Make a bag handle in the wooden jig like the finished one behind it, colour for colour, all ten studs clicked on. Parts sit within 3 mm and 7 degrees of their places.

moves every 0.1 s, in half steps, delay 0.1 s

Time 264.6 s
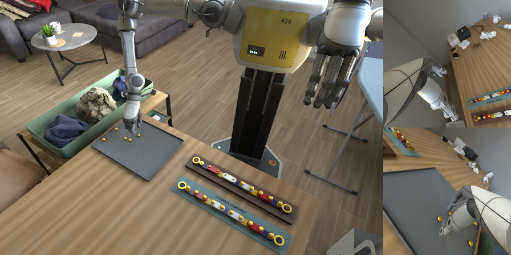C545 R430704450500600500477500403014t516530622i518572624m507547580r489544571e430589532 L561571353500600500537500593104t509510633i525388635m506387635r489387631e656548371

R504498501
hold
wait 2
R501514501
R500532500
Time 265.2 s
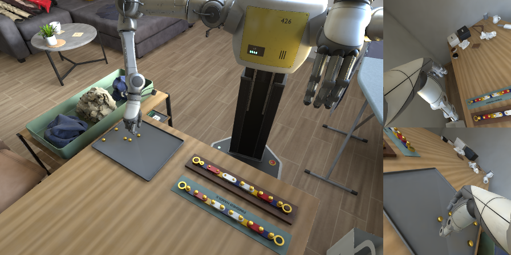C545 R431704450500600500477500403014t516530622i518572624m507547580r489544571e430589531 L561571353500600500537500593104t509510633i525388635m506387635r489387631e656548371

R501536501e500536494
R500530503e500530492
R501522501
R504516501
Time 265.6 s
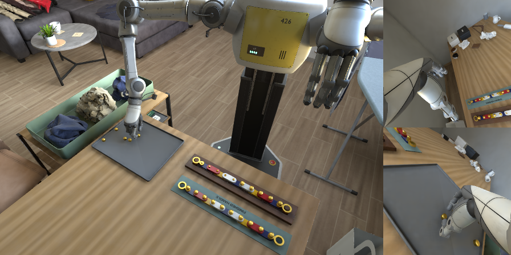C545 R430712450500600500477500403014t516530622i518572624m507547580r489544571e430596531 L561571353500600500537500593104t509510633i525388635m506387635r489387631e656548371

R501510501
R501506501
R501502501
hold
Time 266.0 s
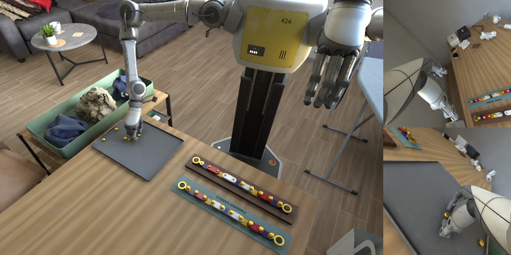C545 R430714450500600500477500403014t516530622i518572623m507547580r489544571e431598531 L561571353500600500537500593104t509510633i525388635m506387635r489387631e656548371

hold
Rt500504500i500497501
Rt501505500i501496501
Rt501505500i501495500
Rt501505500i501495500
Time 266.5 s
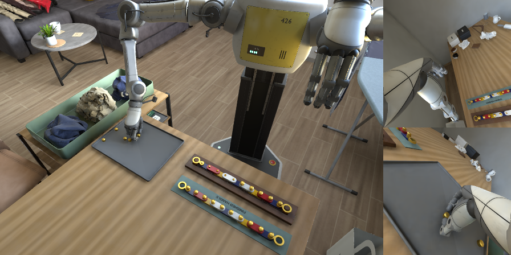C545 R430714450500600500477500403010t517533622i518571624m507547580r489544571e431598531 L561571353500600500537500593104t509510633i525388635m506387635r489387631e656548371

Rt501505500i500494500
Rt501505500i500495500
Rt501505500i500495500
Rt500502499i500498499
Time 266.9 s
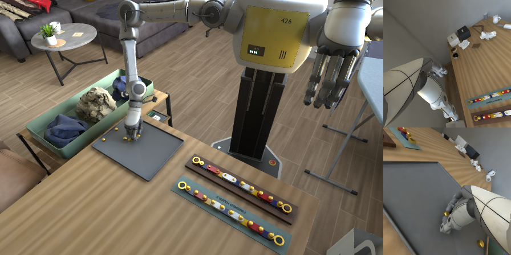C545 R430714450500600499477499403003t518538623i518568624m507547580r489544571e431598531 L561571353500600500537500593104t509510633i525388635m506387635r489387631e656548371

Rt500504498i501494497m500500498r500500499
Rt501506497i502492496m500500496r500500497
Rt500506498
R503500503t500506498i501493498m500500497r500500497
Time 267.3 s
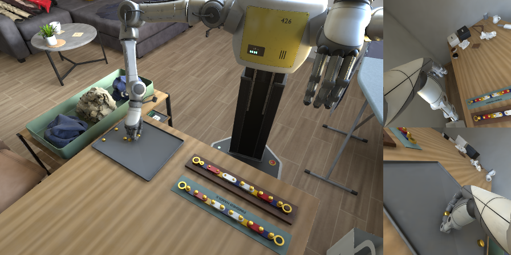C545 R430714450500600500477500403002t518539622i519567623m507547577r489544569e431598531 L561571353500600500537500593104t509510633i525388635m506387635r489387631e656548371

R503500503t500506498m500500497r500500497
Rt500506498m500500497r500500497
Rt500506498m500500497r500500497
Rt500506498m500500497r500501497
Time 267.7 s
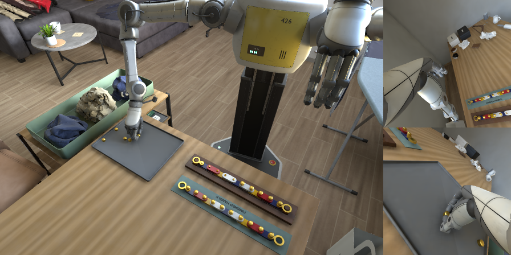C545 R431714450500600500477500403002t518539622i518566623m507547574r489544566e431598531 L561571353500600500537500593104t509510633i525388635m506387635r489387631e656548371

hold
Rt500506498m500500497r500501497
hold
R503498503t500506498m500501497r500501498
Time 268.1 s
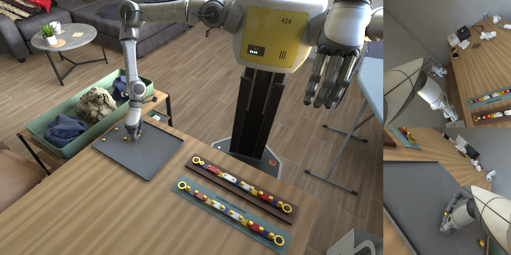C545 R431714450500600500477500403002t518539622i518566623m507547570r489545562e431598531 L561571353500600500537500593104t509510633i525388635m506387635r489387631e656548371

R503492503
R501484501
R501476501t500506498m500501499r500501499
R504470498
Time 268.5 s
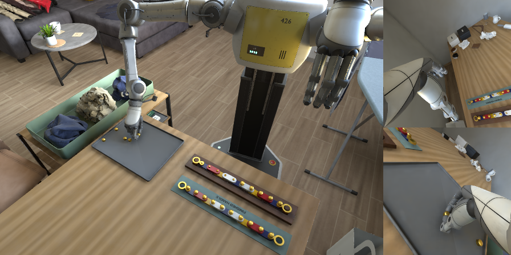C545 R431712450500600500477500403002t518539622i518566624m507548568r489546561e431597531 L561571353500600500537500593104t509510633i525388635m506387635r489387631e656548371

R510464495
R521460489
R533458482
R548462471
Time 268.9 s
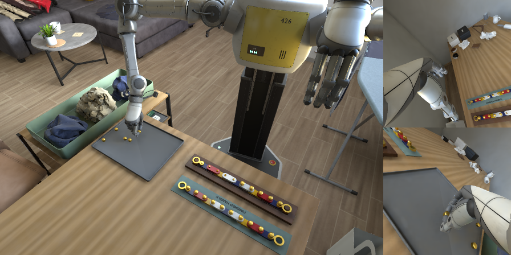C545 R433705448500600500477500403003t518539622i518566624m507549567r489546560e430590530 L561571353500600500537500593104t509510633i525388635m506387635r489387631e656548371

R561468463
R576476456
R587484449
R592492446e490538442
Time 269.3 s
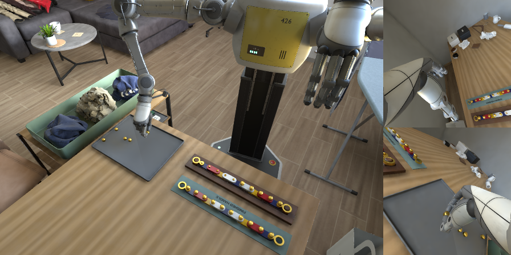C545 R447699440500600500477500403003t518539622i518566624m507549567r489546560e428587523 L561571353500600500537500593104t509510633i525388635m506387635r489387631e656548371

R594496445e493548434
R594496442e495552428
R595498443e499556424
R597498442e506562416
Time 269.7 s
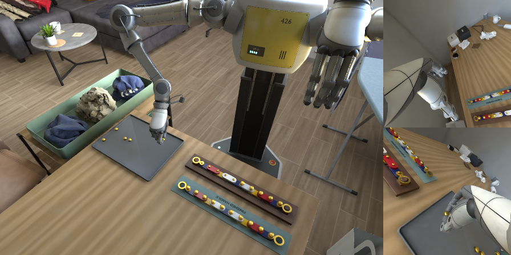C545 R466699428500600500477500403003t518539622i518566624m507549567r489546560e427596511 L561571353500600500537500593104t509510633i525388635m506387635r489387631e656548371

R595498443e512562413
R595498443e517562410
R595496443e526562407
R595496443e533560405
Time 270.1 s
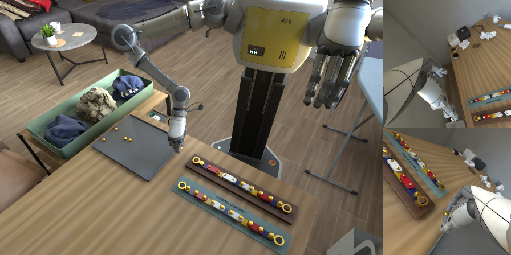C545 R489699414500600500477500403003t518539622i518566624m507549567r489546560e430613488 L561571353500600500537500593104t509510633i525388635m506387635r489387631e656548371

R592496444e540554403
R592498444e548552403
R595498443e554548403
R595498443e560544405
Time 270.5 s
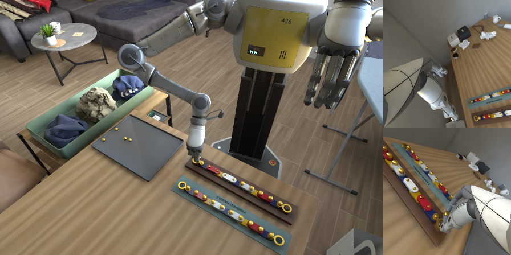C545 R506699403500600500477500403003t518539622i518566624m507549567r489546560e437621473 L561571353500600500537500593104t509510633i525388635m506387635r489387631e656548371

R591498445e564538412
R588498448e566532419
R581500453e565528429
R570502459e560522441
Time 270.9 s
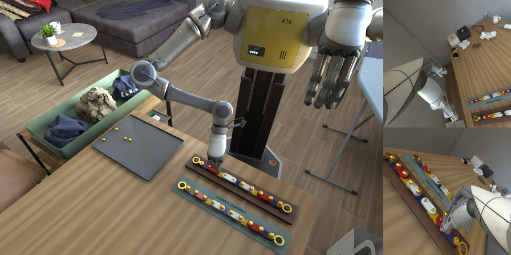C545 R525699391500600500477500403003t518539622i518566624m507549567r489546560e450630454 L561571352500600500537500593104t509510633i525388635m506387635r489387631e656548371

R558504466e550518454
R546504474e540514466
R533508482e532512477
R518508489
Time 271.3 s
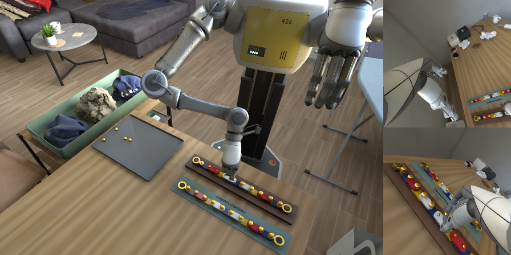C545 R537700384500600500477500403003t518539622i518566624m507549567r489546560e461634443 L561571352500600500537500593104t509510633i525388635m506387635r489387631e656548371

R507504498
hold
hold
R499498501
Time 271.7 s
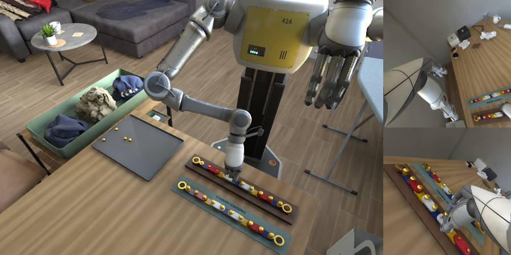C545 R539701383500600500477500403003t518539622i518566624m507549567r489546560e464635442 L561571353500600500537500593104t509510633i525388635m506387635r489387631e656548371

hold
hold
R497498503
hold
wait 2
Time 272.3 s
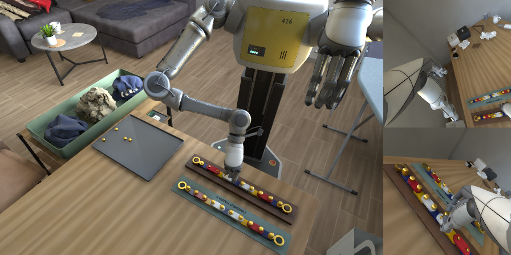C545 R538701383500600500477500403003t518539622i518566624m507549567r489546560e463635442 L561571352500600500537500593104t509510633i525388635m506387635r489387631e656548371

R500506500
R501514499
R503518500
R501516501
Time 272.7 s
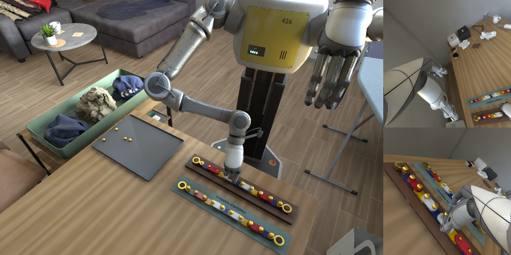C545 R538704382500600500477500403003t518539622i518566624m507549567r489546560e464636443 L561571353500600500537500593104t509510633i525388635m506387635r489387631e656548371

R500512503t500506498
R500508503t500506498
R500506503t500506498
R500506503t500506498
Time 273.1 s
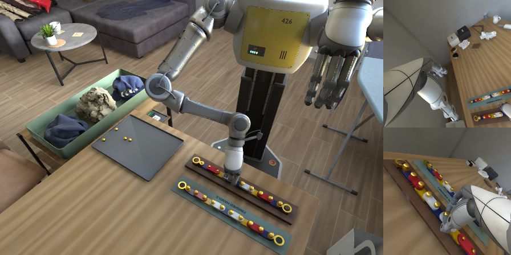C545 R538706382500600500477500403003t518539622i518566624m507549567r489546560e465638443 L561571353500600500537500593104t509510633i525388635m506387635r489387631e656548371

R500504503t500506498
Rt500506498
Rt500506498
Rt500506498
Rt500504499i501495498
Rt500502500i500498500
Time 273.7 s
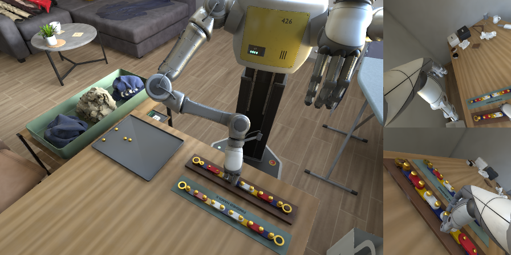C545 R538707382500600500477500403003t518539622i518566624m507549567r489546560e465638444 L561571353500600500537500593104t509510633i525388635m506387635r489387631e656548371

Rt500499500i500501500
hold
Rt500499500i500501500
Rt500499500i500501500
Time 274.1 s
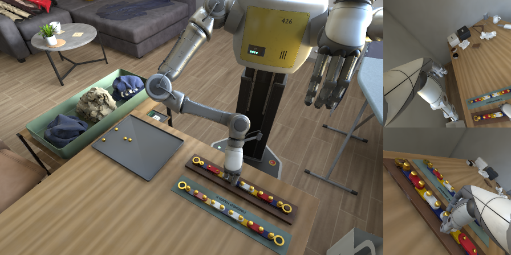C545 R538707382500600500477500403005t518537622i518567624m507549567r489546560e465638444 L561571353500600500537500593104t509510633i525388635m506387635r489387631e656548371

Rt500497500i500503500
Rt499492500i499506500m500499504r500499503
Ri499505500m500498507r500499506
Ri499502500m500498508r500499506
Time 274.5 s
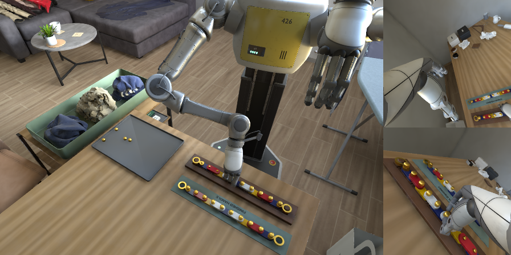C545 R538707382500600500477500403011t517533622i518572624m507548569r489546561e465638444 L561571352500600500537500593104t509510633i525388635m506387635r489387631e656548371

Rm500499508r500499506
Ri500499500r500499505
R501494501m500500504r500498504
R501486501r500499503
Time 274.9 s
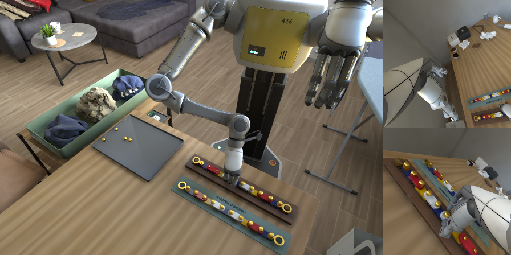C545 R538707382500600500477500403014t516529622i517573624m507547579r489544569e465638444 L561571353500600500537500593104t509510633i525388635m506387635r489387631e656548371

R497476503e494484492
R492466506e484476494
R481458512
R458460522
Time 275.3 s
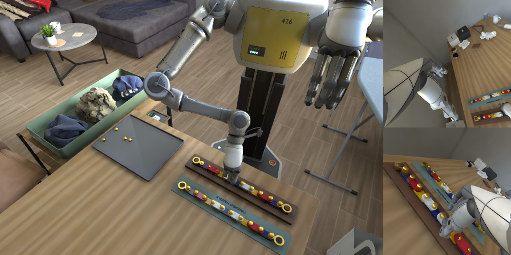C545 R537702383500600500477500403014t516529622i517573624m507547580r489543571e463635443 L561571352500600500537500593104t509510633i525388635m506387635r489387631e656548371

R438470532
R421480542e434466554
R410486548e429460565
R405492551e430458577
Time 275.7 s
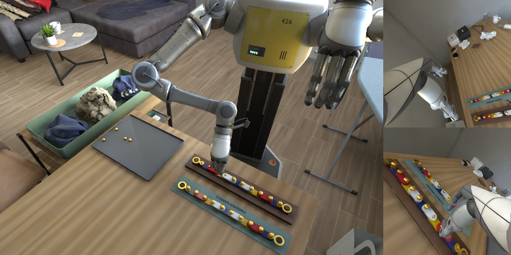C545 R523696390500600500477500403014t516529622i517573624m507547580r489543571e452630451 L561571353500600500537500593104t509510633i525388635m506387635r489387631e656548371

R403498552e436458585
R403500552e440454589
R403500552e447452590
R402500551e454450591
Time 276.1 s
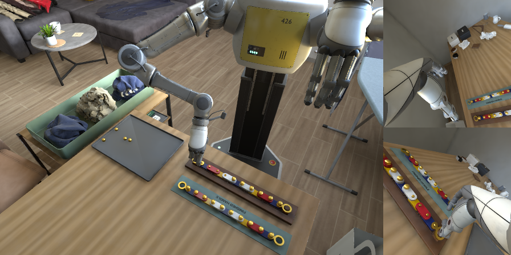C545 R503695401500600500477500403014t516529622i517573624m507547580r489543571e438620469 L561571353500600500537500593104t509510633i525388635m506387635r489387631e656548371

R402498551e460444591
R402498551e468442588
R403498552e475442586
R403498552e482442581
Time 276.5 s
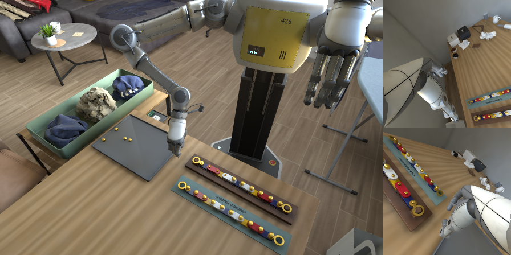C545 R481695412500600500477500403014t516529622i517573624m507547580r489543571e429609489 L561571353500600500537500593104t509510633i525388635m506387635r489387631e656548371

R405500551e488444578
R402500551e495446571
R402498551e499448567
R402498551e503454559
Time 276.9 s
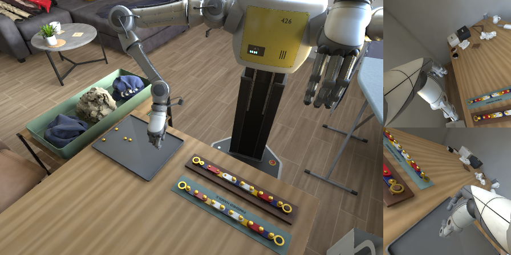C545 R460696422500600500477500403014t516529622i517573624m507547580r489543571e426596506 L561571353500600500537500593104t509510633i525388635m506387635r489387631e656548371

R405498551e504462552
R405500551e505464548
R406504549
R411506546
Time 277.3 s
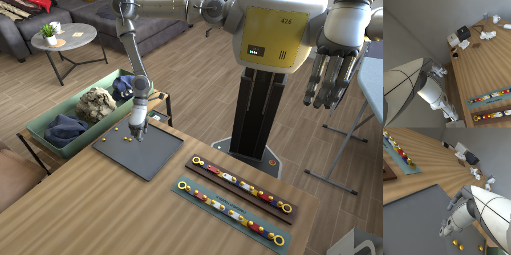C545 R439696433500600500477500403014t516529622i517573624m507547580r489543571e427587519 L561571353500600500537500593104t509510633i525388635m506387635r489387631e656548371

R423514543
R438520535
R454526526
R472528515
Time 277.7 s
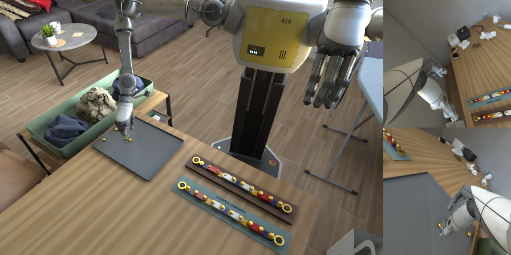C545 R424700441500600500477500403014t516529622i517573624m507547580r489543571e429587527 L561571353500600500537500593104t509510633i525388635m506387635r489387631e656548371

R486526509
R496516504
hold
hold
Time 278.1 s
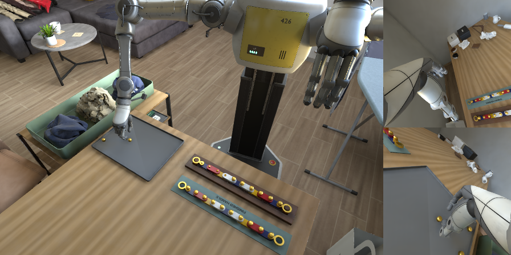C545 R421704443500600500477500403014t516529622i517573624m507547580r489543571e430593529 L561571353500600500537500593104t509510633i525388635m506387635r489387631e656548371

R504496501
R504500501
R504514501
R506530503
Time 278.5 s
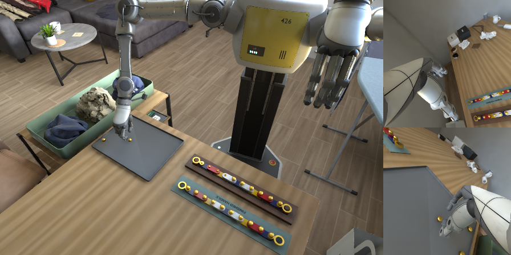C545 R421705443500600500477500403014t516529622i517573624m507547580r489543571e430593529 L561571353500600500537500593104t509510633i525388635m506387635r489387631e656548371

R506534503
R503530503
R501522501
R501516501
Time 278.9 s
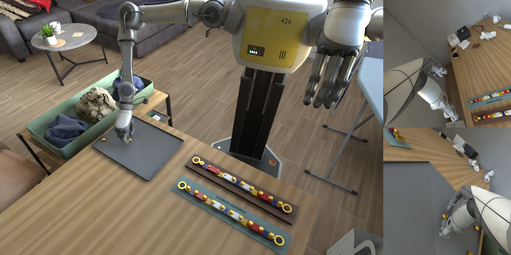C545 R421712443500600500477500403014t516529622i517573624m507547580r489543571e430600529 L561571353500600500537500593104t509510633i525388635m506387635r489387631e656548371

R503510500
R501506501
R501502501
hold
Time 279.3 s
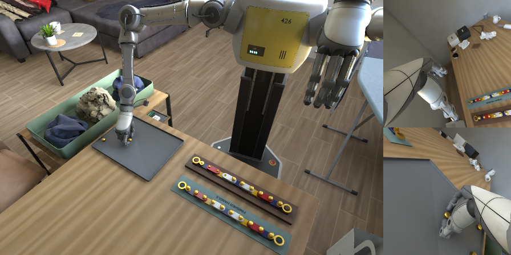C545 R421714443500600500477500403014t516529622i518572623m507547580r489543571e431603529 L561571353500600500537500593104t509510633i525388635m506387635r489387631e656548371

hold
Rt500503500i500497500
Rt501505500i501495500
hold
Rt501505500i501495500
Rt501505500i500495500
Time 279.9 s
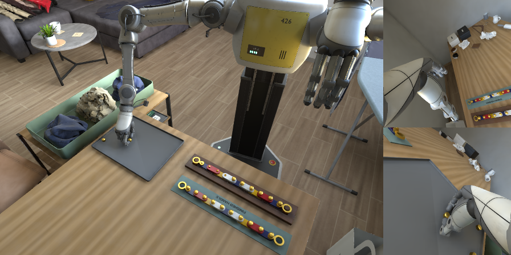C545 R421714442500600500477500403008t517533622i518569623m507547580r489543571e431604529 L561571353500600500537500593104t509510633i525388635m506387635r489387631e656548371

Rt501505500
Rt501505500i500495500
Rt500501499i500498499
Rt500503499i501495498m500500498r500500498
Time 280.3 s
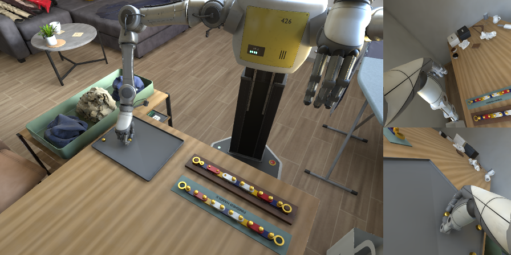C545 R421714442500600500477500403003t517537622i518567624m507547580r489543571e431603529 L561571353500600500537500593104t509510633i525388635m506387635r489387631e656548371

Rt500506498i501493497m500500496r500500497
Rt500506498r500500497
Rt500506498i501493498m500500496r500500497
Rt500506498m500500497r500500497
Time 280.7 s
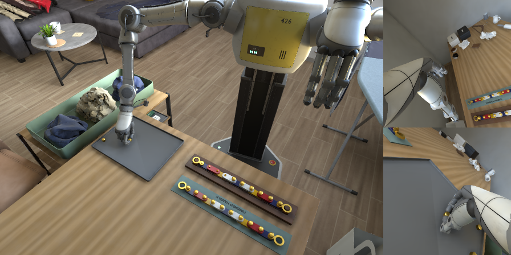C545 R421714443500600500477500403002t518538622i518566623m507547577r489544569e431604529 L561571353500600500537500593104t509510633i525388635m506387635r489387631e656548371

Rt500506498m500500497r500500497
Rt500506498m500500497r500500497
hold
Rt500506498m500500497r500501497
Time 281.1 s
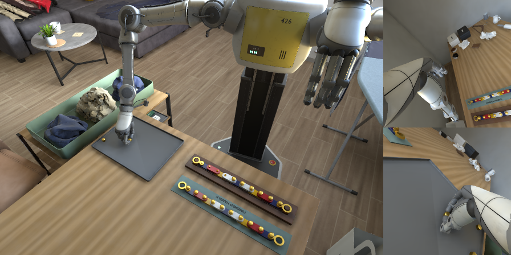C545 R421714443500600500477500403002t518538622i518566623m507547572r489544565e431603529 L561571353500600500537500593104t509510633i525388635m506387635r489387631e656548371

hold
Rt500506498m500501497r500501498
R503498503
R503492503t500506498r500501498
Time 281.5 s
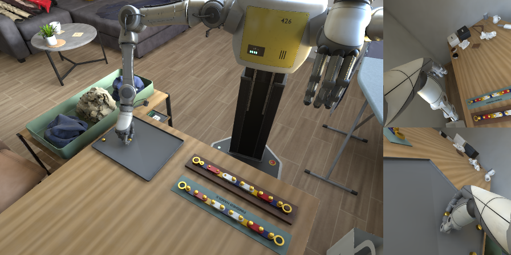C545 R421714443500600500477500403002t518538622i518566623m507547569r489545562e431603529 L561571353500600500537500593104t509510633i525388635m506387635r489387631e656548371

R503484503
R503476500t500504499i501496498m500501499r500502499
R507468498t500502500i501497499m500500501r500501501
R513460495t500502500m500500503r500500503
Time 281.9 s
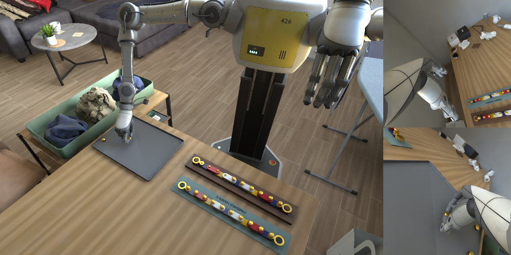C545 R422711443500600500477500403003t518538622i519566624m507548568r489546560e431601529 L561571353500600500537500593104t509510633i525388635m506387635r489387631e656548371

R524456489t500502499m500499504r500499503
R539458481t500503499r500499503e490454475
R557462473t500503499m500500502e490462466
R574470467t500504499i500496498e490476458
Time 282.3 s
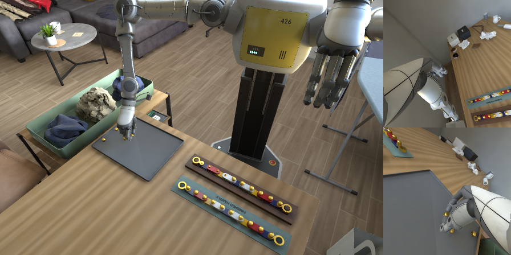C545 R428703439500600500477500403003t517537622i519566624m507547572r489545564e429592526 L561571353500600500537500593104t509510633i525388635m506387635r489387631e656548371

R587478461t500505499i500495498m500500499r500500499
R597488456t500505498m500500498r500500498
R601494452t500506498i501494498m500500497r500501497
R603496450t500507498i501493497
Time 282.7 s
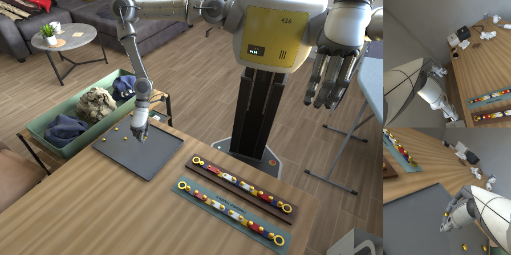C545 R446699430500600500477500403003t518538622i518565624m507547571r489545563e427590518 L561571353500600500537500593104t509510633i525388635m506387635r489387631e656548371

R604498452t500506498m500501498r500501498e497546432
R605498450t500507498m500501498e501550425
R604498449t500507498e505556423
R603496450e512558419
